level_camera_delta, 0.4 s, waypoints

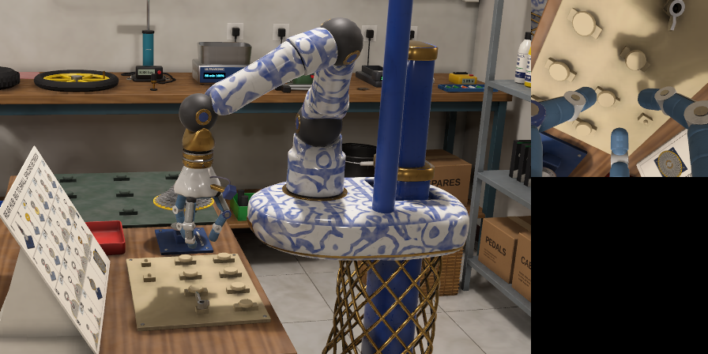R -114 577 1520, 0 100 2, -95 1 -30, 43, tips 0 -32 147, 24 14 147, -25 14 147. Base. Camera 689, 1 28 96, 100 -4 0

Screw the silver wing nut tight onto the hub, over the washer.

R516541416498475499493t500504500i495497499m504497499 B500500500
